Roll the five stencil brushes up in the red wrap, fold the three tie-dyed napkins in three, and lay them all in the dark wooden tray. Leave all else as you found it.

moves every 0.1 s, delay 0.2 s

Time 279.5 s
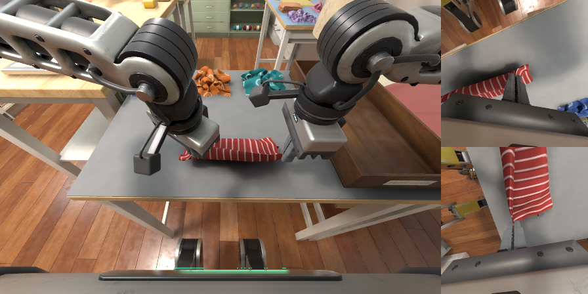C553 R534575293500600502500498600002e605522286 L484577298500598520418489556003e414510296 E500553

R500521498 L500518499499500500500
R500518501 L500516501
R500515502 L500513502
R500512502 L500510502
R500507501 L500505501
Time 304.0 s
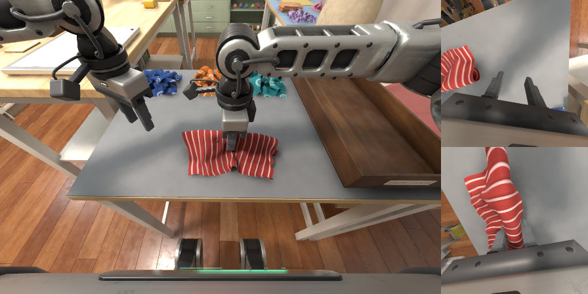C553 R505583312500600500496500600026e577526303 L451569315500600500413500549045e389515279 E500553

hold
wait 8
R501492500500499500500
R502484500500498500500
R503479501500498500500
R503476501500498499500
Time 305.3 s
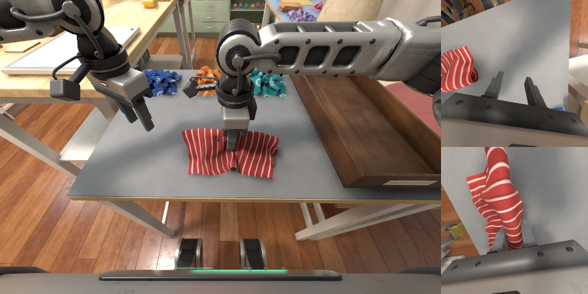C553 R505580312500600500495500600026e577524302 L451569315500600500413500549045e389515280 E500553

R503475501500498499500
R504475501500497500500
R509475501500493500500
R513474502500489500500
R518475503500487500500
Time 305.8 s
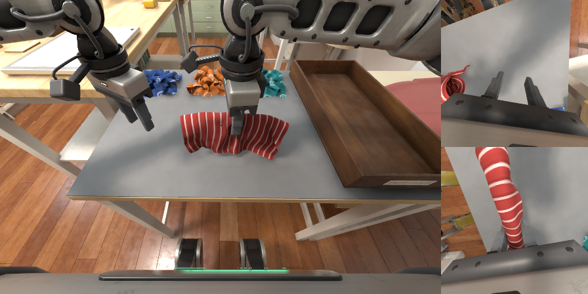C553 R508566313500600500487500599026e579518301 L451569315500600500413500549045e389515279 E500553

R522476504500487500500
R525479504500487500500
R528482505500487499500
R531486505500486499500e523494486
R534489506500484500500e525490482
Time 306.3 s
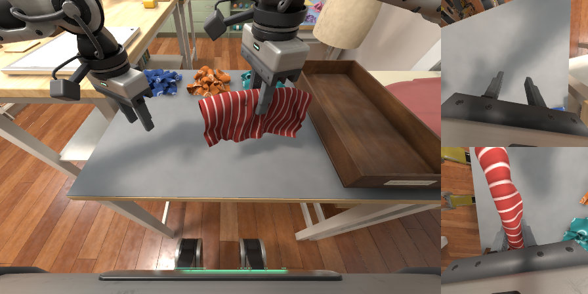C553 R521554315500600500463500593026e589514296 L451569315500600500413500549045e389515279 E500553

R539491506500482500500e528493479
R542492507500482500500
R545493507500482499500e527502478
R546495508500482499500e525499476
R544496507500482500500e522502477
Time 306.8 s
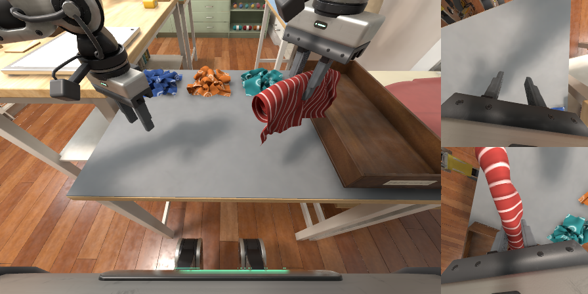C553 R543549318500600500435500576026e604513285 L451569315500600500413500549045e389515279 E500553

R543497507500482500500e519507480
R541498507500482499500e516508483
R540499506500483499500e514508484
R540500506500483500500e513506483
R540500506500483500500
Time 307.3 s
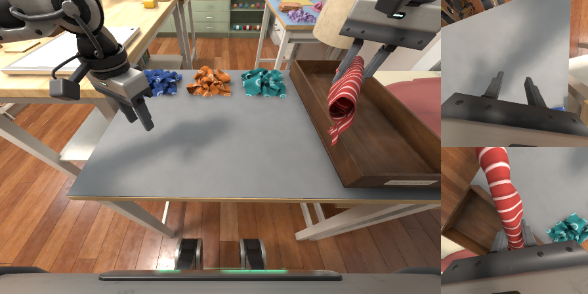C553 R567547322500600500413500549026e615516274 L451569315500600500413500549045e389515279 E500553

R537500506500483499500
R535500506500483499500
R531499505501483500500
R526499504501483500500
R521501504500486499500
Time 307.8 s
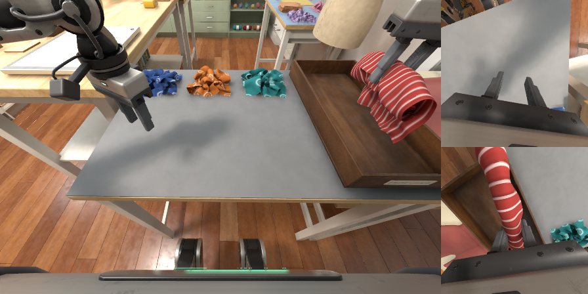C553 R587547326499600500402499519026e619519266 L451569315500600500413500549045e389515279 E500553

R516502504500490499500
R513502503500491500500
R510502502500492500500
R505501501500495500500
hold
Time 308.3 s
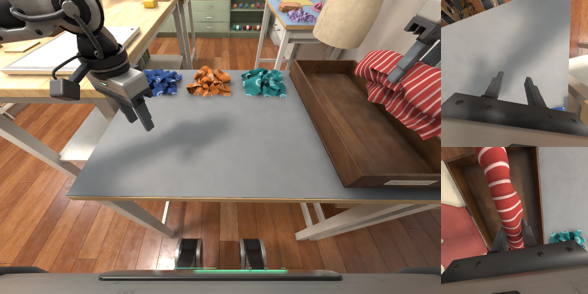C553 R596548327500600500400500498026e620520265 L451569315500600500413500549045e389515279 E500553

hold
hold
hold
hold
hold
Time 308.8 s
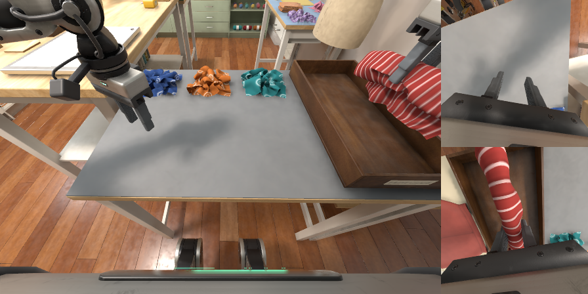C553 R596548328500600500400500496026e621520265 L451569315500600500413500549045e389515279 E500553

hold
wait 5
R500501500
R500509500502500500500
R501518500504501500500
R501524499505501500500
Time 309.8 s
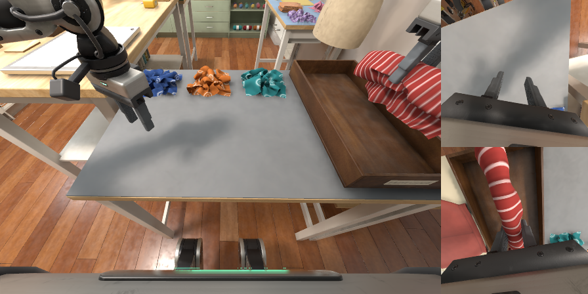C553 R596549328500600501400500496026e621521264 L451569315500600500413500549045e389515279 E500553

R501528499505501500500
R501527499504501500500
R501524500504501500500
R502521500504501500500
R504518499503501500500
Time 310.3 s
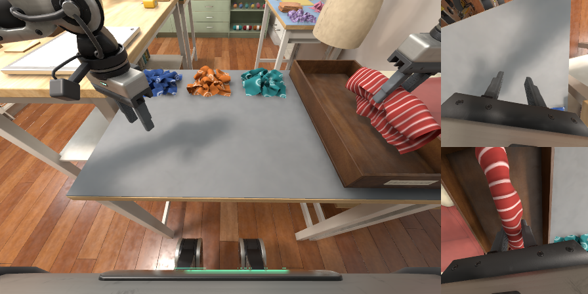C553 R596563327500600509400500498026e624526257 L451569315500600500413500549045e389515279 E500553

R507514499502501500500
R509512500502501500500
R510511499
R512510499
R514510500
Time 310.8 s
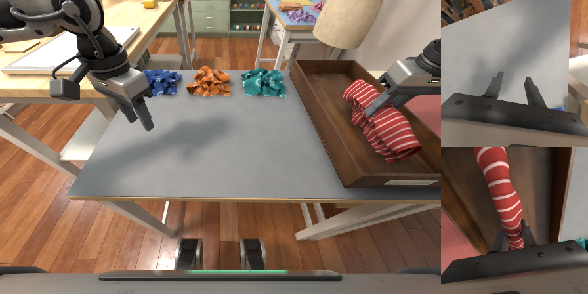C553 R600572327500599514400500500026e626528253 L451569315500600500413500549045e389515279 E500553

R516509499
R516508499
R516507500
R516506500
R515504500
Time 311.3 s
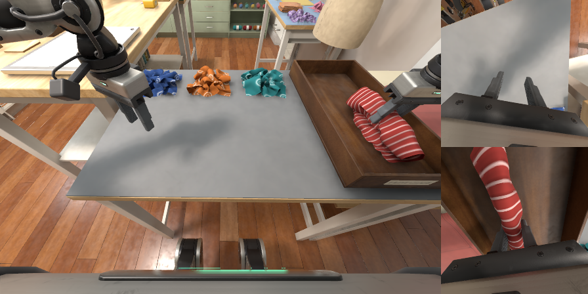C553 R608577327500599514400500500026e627529250 L451569315500600500413500549045e389515280 E500553

R514504500
R514504500499500500500
R512503500
R509502500
hold
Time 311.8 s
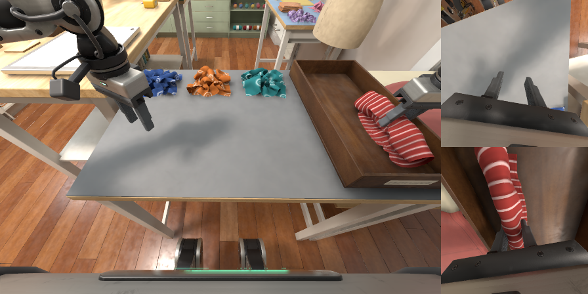C553 R616580327500599513400500500026e627530248 L451569315500600500413500549045e389515279 E500553

hold
hold
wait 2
R500500500499500499500
R501501500498500497500
R501502500498500495500
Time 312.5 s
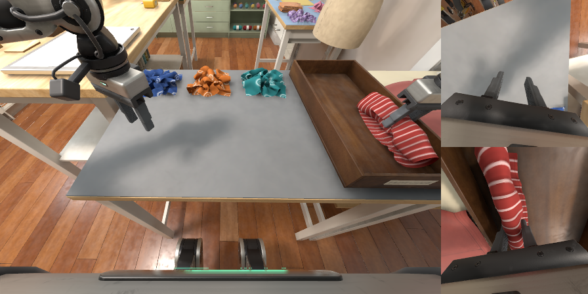C553 R618580327500599513400500500026e627530249 L451569315500600500413500549045e389515279 E500553

R500503500498500493500
R500504500497500493500
R501504500497500494500e498496507 Le500500500
R501504500498500494500
R500503500498501494500
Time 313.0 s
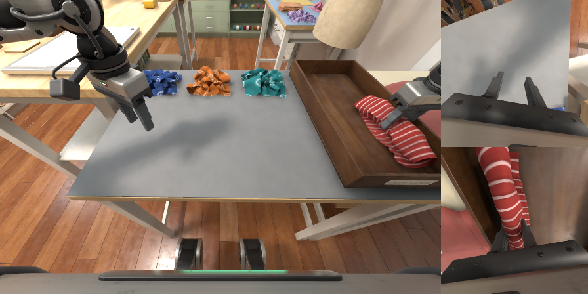C553 R618582327511599508401511499026e626529252 L451569315500600500413500549045e389515280 E500553

R499504500498501494500
R499503500498500494500
R500502499498500494500
hold
R500501500499500499500
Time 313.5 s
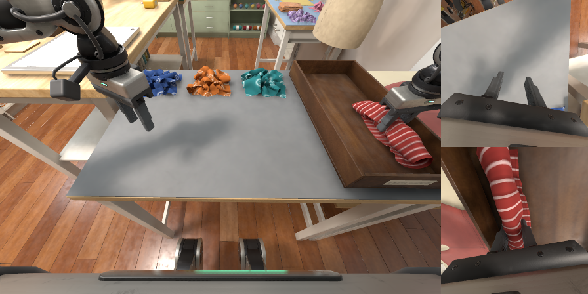C553 R618584327523597504403523499026e625529255 L451569315500600500413500549045e389515280 E500553

hold
hold
hold
hold
hold
hold
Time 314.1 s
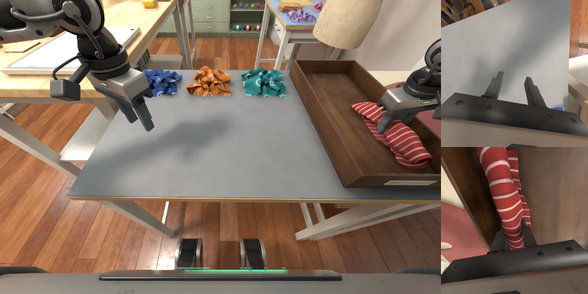C553 R618584327525597503403525499026e625529256 L451569315500600500413500549045e389515280 E500553

hold
hold
hold
hold
hold
hold
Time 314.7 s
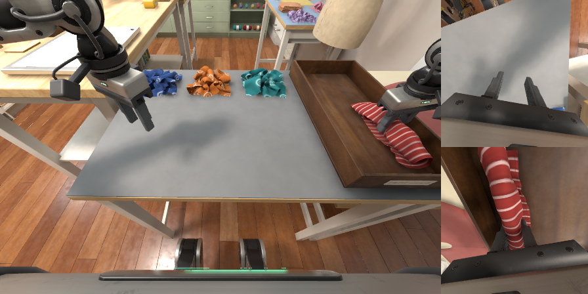C553 R618584327525597503403525499026e625529256 L451569315500600500413500549045e389515280 E500553

hold
hold
hold
hold
hold
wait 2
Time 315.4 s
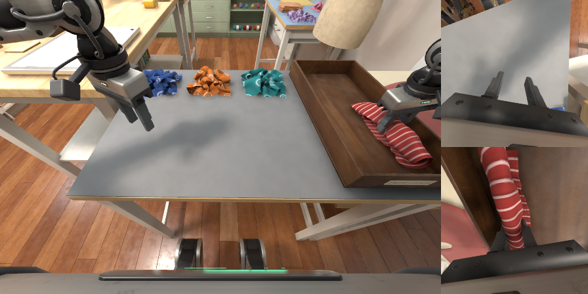C553 R618584327525597503403525499026e625529256 L451569315500600500413500549045e389515280 E500553

hold
hold
hold
hold
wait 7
R500502500500500500510
